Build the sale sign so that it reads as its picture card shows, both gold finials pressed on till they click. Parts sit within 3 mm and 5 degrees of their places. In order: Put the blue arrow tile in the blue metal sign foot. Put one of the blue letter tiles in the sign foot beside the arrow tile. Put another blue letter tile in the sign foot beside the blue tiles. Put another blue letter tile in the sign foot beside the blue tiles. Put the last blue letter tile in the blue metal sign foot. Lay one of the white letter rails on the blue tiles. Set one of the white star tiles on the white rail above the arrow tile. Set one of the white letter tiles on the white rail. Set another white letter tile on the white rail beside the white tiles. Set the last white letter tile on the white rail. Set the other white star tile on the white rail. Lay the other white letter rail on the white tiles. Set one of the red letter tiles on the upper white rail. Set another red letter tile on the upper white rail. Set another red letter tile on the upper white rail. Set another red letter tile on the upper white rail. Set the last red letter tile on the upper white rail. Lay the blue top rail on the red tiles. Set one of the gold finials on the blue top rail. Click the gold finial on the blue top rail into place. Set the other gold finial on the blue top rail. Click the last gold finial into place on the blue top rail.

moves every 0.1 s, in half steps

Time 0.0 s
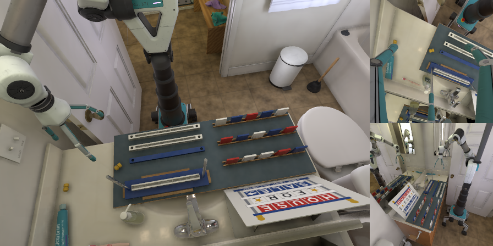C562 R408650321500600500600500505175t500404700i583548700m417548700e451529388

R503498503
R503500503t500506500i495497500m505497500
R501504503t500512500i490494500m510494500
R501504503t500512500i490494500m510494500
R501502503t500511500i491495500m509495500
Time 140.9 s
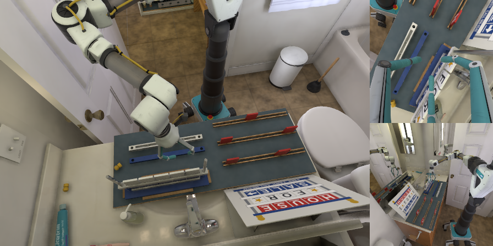C562 R489681320521598502514499401056t500466700i530517700m470517699e419588388

R452586575499500517500
R452592569497498516500
R453596568497498516500
R453596565498498514500
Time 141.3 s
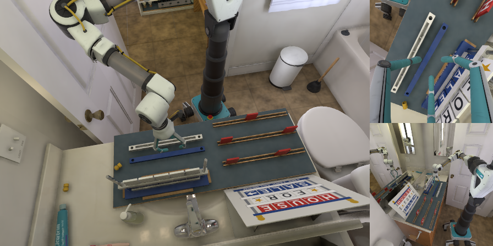C562 R479698332511599501515500401056t500466700i530517700m470517699e415588394

R454594563498500514500
R455590559498500514500
R463576553497500513500
R472556539497498510500
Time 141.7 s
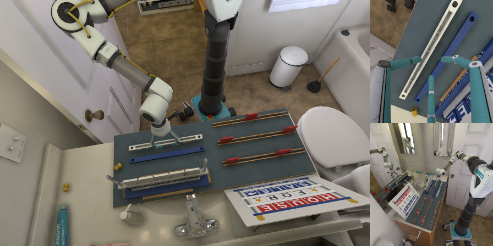C562 R471714342502600501515500401056t500466700i530517700m470517699e414591395

R485532524
R494514513500500503500
hold
hold
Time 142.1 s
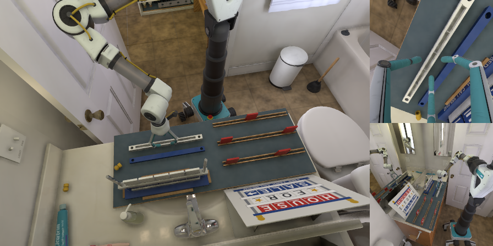C562 R468719345500600500515500401056t500466700i530517700m470517699e414591395

R502496501
R502498501
R502514501e506500490
R502532501
R500544500498500499500
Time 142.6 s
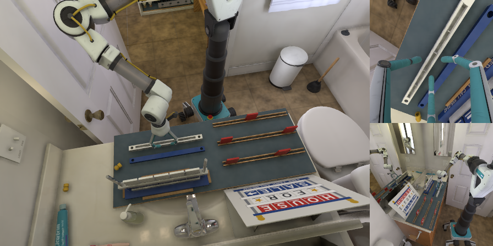C562 R468721345500600500515500401056t500466700i530517700m470517699e415592394

R500544500
R500530503
hold
hold
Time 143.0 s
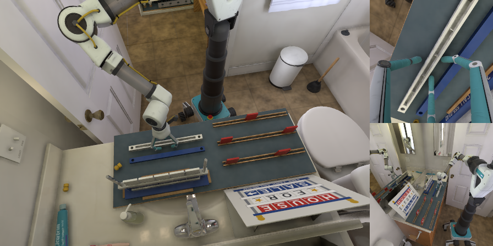C562 R468728344500600500515500401056t500466700i530517700m470517699e417594392

Rt500503500i497498500m502499500
Rt500509500i493496500m507496500
Rt500512500i489494500m510494500
Rt500512500i489494500m510494500
